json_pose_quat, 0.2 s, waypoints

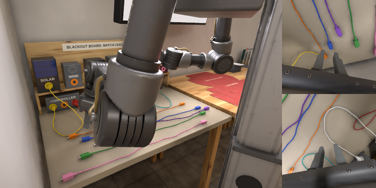R 344 -179 106, 21 -2 -98, 91 37 19, 28. L 424 143 82, 24 10 -97, -39 92 0, 25. Base. Camera -22 549 437, 44 -81 -38, -88 -48 2
{"right": {"position": [0.344, -0.179, 0.106], "rotation": [0.095, 0.557, 0.823, 0.051], "gripper": 0.028}, "left": {"position": [0.424, 0.143, 0.082], "rotation": [0.127, -0.197, 0.972, 0.025], "gripper": 0.025}, "base": [0.000, 0.000, 0.000]}

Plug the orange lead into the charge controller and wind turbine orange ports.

{"right": {"position": [0.314, -0.216, 0.101], "rotation": [0.103, 0.606, 0.788, -0.011]}, "left": {"position": [0.438, 0.145, 0.079], "rotation": [0.145, -0.256, 0.954, 0.060]}}
